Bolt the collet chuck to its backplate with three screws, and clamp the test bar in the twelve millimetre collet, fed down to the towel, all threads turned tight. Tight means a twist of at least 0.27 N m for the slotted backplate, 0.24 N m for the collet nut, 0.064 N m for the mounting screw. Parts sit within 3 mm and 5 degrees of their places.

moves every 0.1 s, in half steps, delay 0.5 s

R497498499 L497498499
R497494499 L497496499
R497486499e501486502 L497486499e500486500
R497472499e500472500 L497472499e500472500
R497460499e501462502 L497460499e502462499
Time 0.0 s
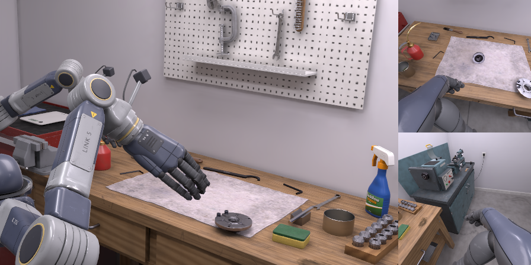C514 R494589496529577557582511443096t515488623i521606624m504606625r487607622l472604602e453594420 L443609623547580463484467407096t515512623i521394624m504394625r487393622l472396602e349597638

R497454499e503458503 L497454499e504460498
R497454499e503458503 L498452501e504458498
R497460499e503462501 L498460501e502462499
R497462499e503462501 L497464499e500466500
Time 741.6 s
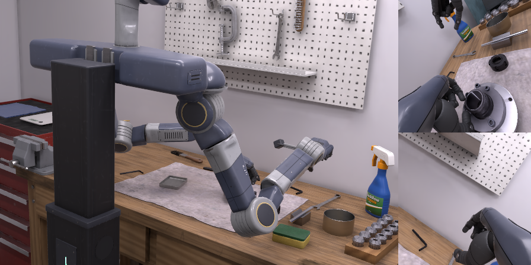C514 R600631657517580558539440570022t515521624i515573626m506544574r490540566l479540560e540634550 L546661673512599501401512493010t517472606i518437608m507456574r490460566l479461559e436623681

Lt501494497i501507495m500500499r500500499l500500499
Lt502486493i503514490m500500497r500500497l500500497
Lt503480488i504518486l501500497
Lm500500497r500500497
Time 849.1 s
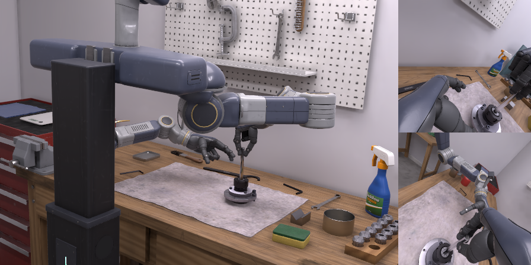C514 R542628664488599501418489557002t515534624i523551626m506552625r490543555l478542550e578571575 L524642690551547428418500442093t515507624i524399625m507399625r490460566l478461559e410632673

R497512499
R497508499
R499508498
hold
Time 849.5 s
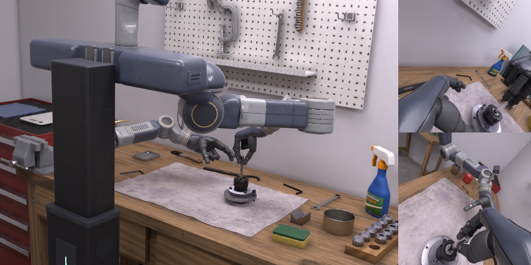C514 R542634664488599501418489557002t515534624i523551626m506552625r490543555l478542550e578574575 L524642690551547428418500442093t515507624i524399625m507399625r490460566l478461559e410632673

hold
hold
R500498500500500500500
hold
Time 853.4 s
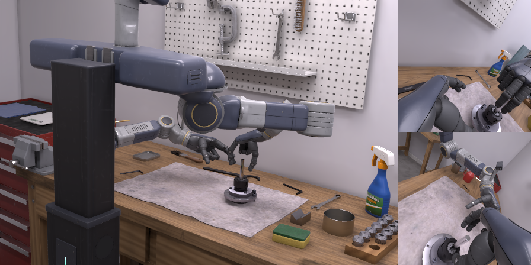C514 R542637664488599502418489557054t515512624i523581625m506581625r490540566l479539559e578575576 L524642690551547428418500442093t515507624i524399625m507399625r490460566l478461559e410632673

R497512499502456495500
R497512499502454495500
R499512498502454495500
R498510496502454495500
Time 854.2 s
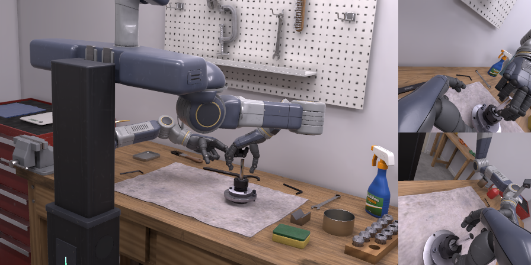C514 R542641664493600500401493512054t515512624i523581625m506581625r490540566l479539559e575577588 L524642690551547428418500442093t515507624i524399625m507399625r490460566l478461559e410632673

R498516496500454496500
R498520496501456497500
R499526498502458499500
R499526498499466498500
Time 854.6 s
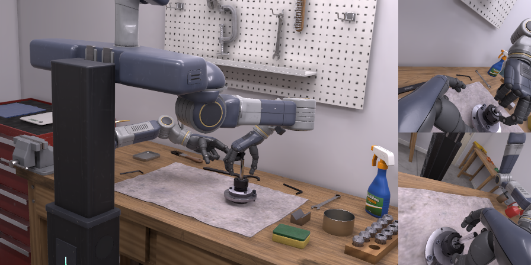C514 R542643663497600500403497476054t515512624i523581625m506581625r490540566l479539559e571578598 L524642690551547428418500442093t515507624i524399625m507399625r490460566l478461559e410632673

R499518498499476498500t500502500i500498500m501498500
R498510496500486500500t500506500i500495500m501495500
Rm500495500
Rt500500501i500495500m500495500
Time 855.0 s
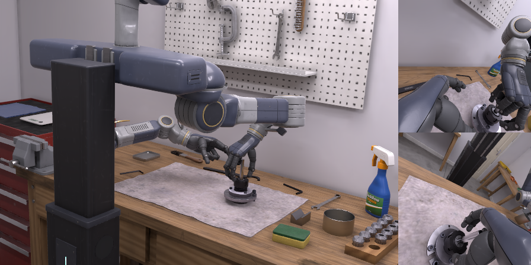C514 R542648663500600500416500445054t515512624i523581625m506581625r490540566l479539559e566578607 L524642690551547428418500442093t515507624i524399625m507399625r490460566l478461559e410632673

Rt500502500i500499500m500499500
Rt501519497i500492499m500493498r500500498l500500499
R499498498t503535491i499485497m499486496r500500497l501500497
Rt504541486i498481495m499482493
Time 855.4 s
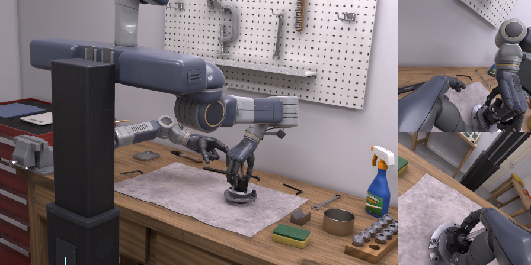C514 R542652663500600500427500432048t515514624i523578625m507578625r490540566l479539559e562580612 L524642690551547428418500442093t515507624i524399625m507399625r490460566l478461559e410632673

R497498497500502500500t504538488m499482494r500500497l501501497
R497498497502536499500t504538487i498480495m500480493r500500497
R497500497502582499500t503535489i498482496m500482495l500500498
R498500496500608500500t503530492i498485497m501485496r500500497l500500498
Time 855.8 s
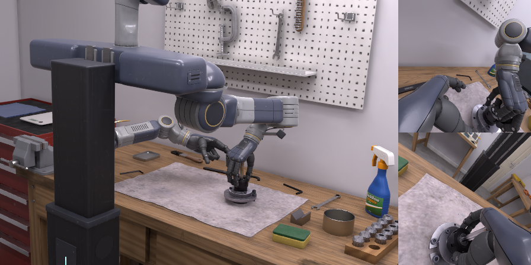C514 R542652663500600500426500432044t515516624i524575625m506575625r490540565l478539559e562580612 L524642690551547428418500442093t515507624i524399625m507399625r490460566l478461559e410632673

R499500498500614500500t502525494i498488498m501488497l500500498
R499500498500616500500t502519497i498491499m501491498r499501497l500501498
R499500498502616499500t502514498i498494499m500493499
R499500498502608499500t501507499i499497499m500497499r500500499
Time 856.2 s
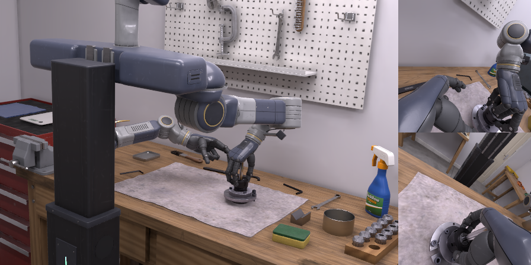C514 R542652664501600500414501448041t515518624i525574625m505575625r491540561l479540555e564580610 L524642690551547428418500442093t515507624i524399625m507399625r490460566l478461559e410632673

R499502498502596499500t500501500i501500500m499500500r501499501l500499501
R498500496503582501500t500499500i501502500m500501500e505426476 Le502498504
R498500496503548501500t501498500i500503500m500503500r500500501
Rt501497500i500504500m500504500
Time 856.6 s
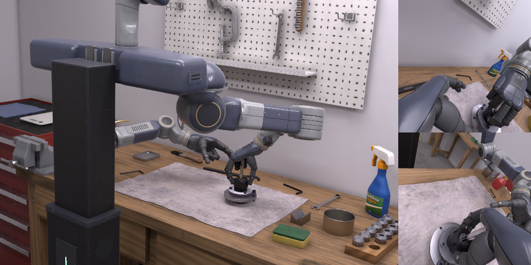C514 R542652664501600499405501532043t514517625i524574626m506575625r490541558l479541553e575581588 L524642690551547428418500442093t515507624i524399625m507399625r490460566l478461559e410632673

Rt501495500i499505500m500505500r500500502l500500502
Rt500497500i499503500m500503500r500499503l501499504
Rt501500500m500501500r499501504
R497498499t500501500m500499500r499501504l500500504
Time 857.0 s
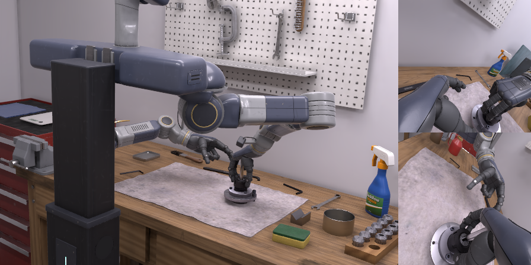C514 R542652663500600500446500584047t514515625i525576625m506577626r491540558l478540553e578570575 L524642690551547428418500442093t515507624i524399625m507399625r490460566l478461559e410632673

R497498499499476498500t500502500r500501503l500500502
R500498500499440498500r500500502l500500502
R500498500498414501500r500500502
R498500501498400501500
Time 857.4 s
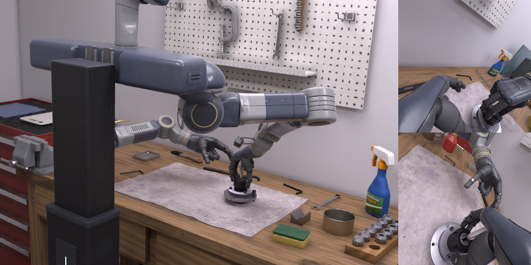C514 R542652663500600500448500585055t515511625i524581625m506582626r491539561l479539556e578567575 L524642690551547428418500442093t515507624i524399625m507399625r490460566l478461559e410632673

R496500500500394500500
R495498498500392500500
R497498497499392498500t500505500i500495500m500495500
R497498499499392498500
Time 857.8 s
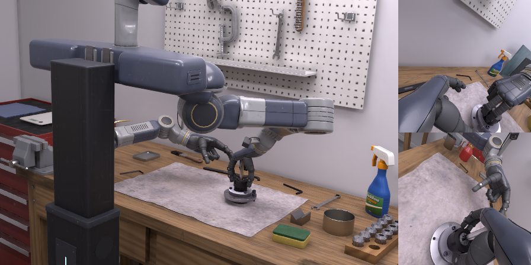C514 R542652663501600500425501566053t515512625i524581625m506581626r490540565l479539559e578574576 L524642690551547428418500442093t515507624i524399625m507399625r490460566l478461559e410632673

R499498498499418498500t500505500i500495500m500495500
R499498498499500498500t500501500
R501500497499574498500t501517497i499492499m500492498r500500498l500500499
R500500496500602500500t503532491i498485497m500486495r500500497l501500497
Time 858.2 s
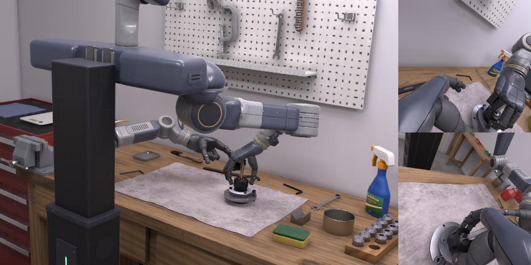C514 R542652663500600500400500491052t515513625i524581625m506581626r490540566l479539560e573581593 L525642690551547428418500442093t515507624i524399625m507399625r490460566l478461559e410632673

R500500496500608500500t506541486i498480495m500482493r500500497
R498500496500610500500t507538487r500500497l501500497
R498500496500608500500t505526493i498485497m500487496r500500499l500500499
R497500497500600500500t501506499i499497499m500497499r500500501l500500501
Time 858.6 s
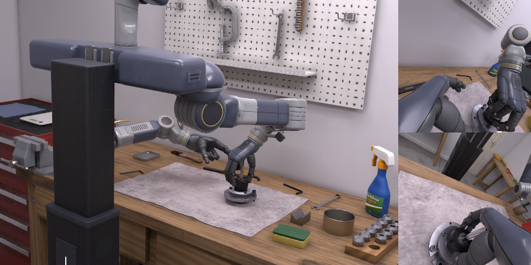C514 R542652664501600500406501465045t514515625i524576625m506575626r490540566l479539560e567580605 L524642690551547428418500442093t515507624i524399625m507399625r490460566l478461559e410632673

R495500498502590499500t500499500i499501500m500501500
R497500497502560499500t501498500i500503500m500503500e501434493
R497498497501524502500t501497500i500504500m500504500
Rt502497500i500504500m500504500
